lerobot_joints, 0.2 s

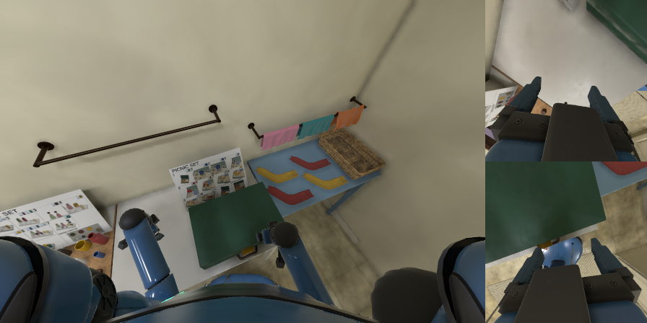R joints -27 -24 136 -4 -96 14, 339 -116 244, 25 6 -97, 21 -98 -1, 94. L joints 35 -11 120 -2 -96 -78, 373 409 206, 14 15 -98, -66 -72 -21, 94. Torso joints 841. Base. Head 0 50. Camera 152 0 982, 62 0 -78, 0 -100 0
{"right_j1.pos": -26.7, "right_j2.pos": -24.4, "right_j3.pos": 136.5, "right_j4.pos": -4.1, "right_j5.pos": -96.3, "right_j6.pos": 13.8, "right_grip.pos": 100, "left_j1.pos": 34.8, "left_j2.pos": -10.9, "left_j3.pos": 119.8, "left_j4.pos": -1.6, "left_j5.pos": -95.9, "left_j6.pos": -77.9, "left_grip.pos": 100, "t1.pos": 840.9, "forward.pos": 0.0, "left.pos": 0.0, "turn_left.pos": 0.0, "pan.pos": 0.1, "tilt.pos": 50.1}

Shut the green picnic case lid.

{"right_j1.pos": -27.1, "right_j2.pos": -24.5, "right_j3.pos": 136.4, "right_j4.pos": -4.2, "right_j5.pos": -96.1, "right_j6.pos": 14.2, "right_grip.pos": 100, "left_j1.pos": 34.8, "left_j2.pos": -10.9, "left_j3.pos": 119.8, "left_j4.pos": -1.6, "left_j5.pos": -95.8, "left_j6.pos": -77.9, "left_grip.pos": 100, "t1.pos": 840.9, "forward.pos": -0.1, "left.pos": 0.1, "turn_left.pos": 0.0, "pan.pos": 0.0, "tilt.pos": 50.1}
